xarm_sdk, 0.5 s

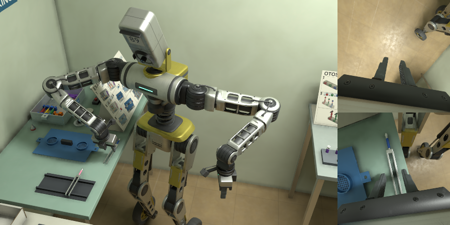R 221 -167 865, -33 -9 -94, -27 96 0, 40. L 248 458 949, 1 0 -100, -85 -52 -1, 29. Base. Camera 1185 808 2105, -67 -43 -61, -53 85 -1
right.set_servo_cartesian([221.0, -166.8, 865.1, -180.0, -20.2, -164.6])
right.set_gripper_position(307)
left.set_servo_cartesian([248.1, 458.2, 948.6, -179.6, 0.1, -58.4])
left.set_gripper_position(228)
base.move(0.0, 0.0, 0.0)

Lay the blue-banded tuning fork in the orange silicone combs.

right.set_servo_cartesian([210.8, -169.2, 834.7, -180.0, -20.1, -164.6])
left.set_servo_cartesian([248.1, 458.3, 948.6, -179.6, 0.1, -58.4])
